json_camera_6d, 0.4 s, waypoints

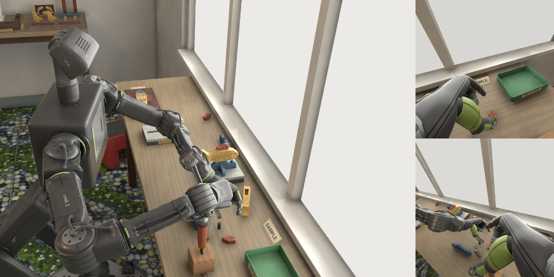R -2 159 1253, -37 26 89, 87 -23 43, 61, tips 16 -4 124, 15 99 126, 6 44 74, -10 40 66, -21 39 60. L 72 251 1449, 11 99 4, -97 12 -22, 32, tips 15 -14 125, 15 -79 125, 6 -43 74, -10 -41 66, -22 -39 59. Base. Camera 1105, 4 -84 -54
{"right": {"position": [-0.002, 0.159, 1.253], "rotation": [-0.317, -0.937, 0.143, 0.873, -0.230, 0.429], "gripper": 0.061, "thumb": [0.016, -0.004, 0.124], "index": [0.015, 0.099, 0.126], "middle": [0.006, 0.044, 0.074], "ring": [-0.010, 0.040, 0.066], "little": [-0.021, 0.039, 0.060]}, "left": {"position": [0.072, 0.251, 1.449], "rotation": [0.224, 0.017, -0.974, -0.968, 0.118, -0.221], "gripper": 0.032, "thumb": [0.015, -0.014, 0.125], "index": [0.015, -0.079, 0.125], "middle": [0.006, -0.043, 0.074], "ring": [-0.010, -0.041, 0.066], "little": [-0.022, -0.039, 0.059]}, "base": [0.000, 0.000, 0.000]}

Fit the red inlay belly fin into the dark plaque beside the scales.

{"right": {"position": [-0.002, 0.159, 1.253], "rotation": [-0.317, -0.937, 0.145, 0.873, -0.229, 0.430], "gripper": 0.061, "thumb": [0.015, -0.004, 0.124], "index": [0.015, 0.100, 0.126], "middle": [0.006, 0.044, 0.074], "ring": [-0.010, 0.040, 0.066], "little": [-0.021, 0.039, 0.059]}, "left": {"position": [0.071, 0.334, 1.493], "rotation": [0.228, 0.017, -0.974, -0.966, 0.129, -0.224], "gripper": 0.032, "thumb": [0.015, -0.014, 0.125], "index": [0.015, -0.079, 0.125], "middle": [0.006, -0.044, 0.073], "ring": [-0.010, -0.041, 0.065], "little": [-0.021, -0.039, 0.060]}, "base": [0.000, 0.000, 0.000]}
